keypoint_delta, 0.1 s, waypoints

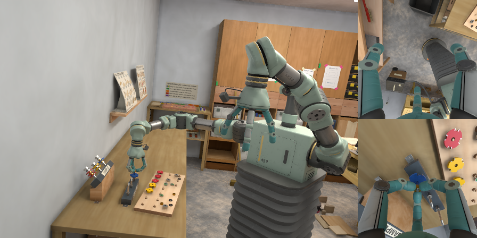R -175 626 1402, 0 100 0, 48 0 -88, 9, tips 0 -12 131, 11 6 131, -11 7 131. L 220 207 769, 0 100 0, -70 0 72, 142, tips 0 82 147, 71 -41 147, -71 -41 147. Base. Camera 711, 2 22 98, 99 -10 0

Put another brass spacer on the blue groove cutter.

R500510501505500491496499507t500509493i485493489m514491488 L500500500500500500500501500 B500500500
